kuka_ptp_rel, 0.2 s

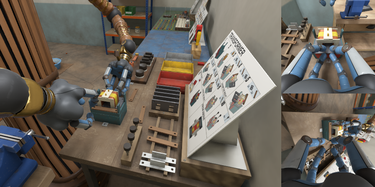R joints 89 65 -105 120 102 -70 -22, 476 -236 185, -6 71 -71, 66 56 50, 35, tips 0 -28 179, 27 0 179, 0 27 179, -27 0 179. L joints 77 54 -126 118 91 -33 76, 456 -2 93, 7 -88 -47, -68 -39 62, 21, tips 0 21 179, 22 0 179, 0 -20 178, -20 0 178. Torso joints 471. Base. Camera 788 -573 542, -27 77 -58, 95 32 0

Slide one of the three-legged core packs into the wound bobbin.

R: GRIP(35.8)
L: PTP_REL {A1 -0.15, A2 -0.08, A3 -0.07, A4 -0.06, A5 -0.21, A6 0.15, A7 0.17}
L: GRIP(22.1)
